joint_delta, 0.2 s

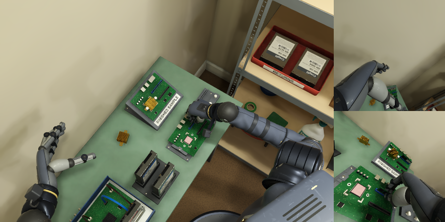R joints -20 33 13 122 26 -66 16, 413 -379 47, 4 -1 -100, 99 -12 4, 0, tips 16 40 124, 24 53 125, 8 53 124, -10 43 56, -22 42 51. L joints 67 30 -38 92 -89 56 -121, 591 10 481, -22 -92 -31, -97 24 0, 96, tips 15 12 123, 21 -106 124, 4 -106 125, -13 -107 122, -28 -104 102. Torso joints 742. Camera 251 147 1251, 21 -38 -90, -88 -48 0

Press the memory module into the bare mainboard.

R504497491484498506497501t505527487i497488495m497487493r500500500l501500500 L501497499494500500498500
